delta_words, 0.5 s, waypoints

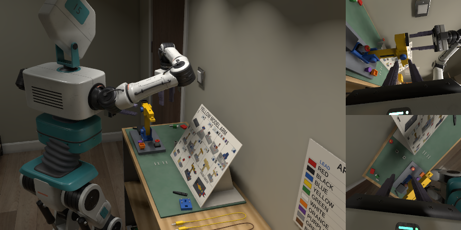R -14 650 1645, 0 100 0, -67 0 -74, 60. L -173 701 1644, 92 4 -39, 5 -100 1, 34. Base. Camera 1706, 1 40 91, 100 -3 0

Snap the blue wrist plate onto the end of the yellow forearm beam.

R right 24 down 30 near 6 tipaway 0 open 1 L left 108 up 13 away 75 tipnear 7 ccw 7 tipleft 31 B500500500
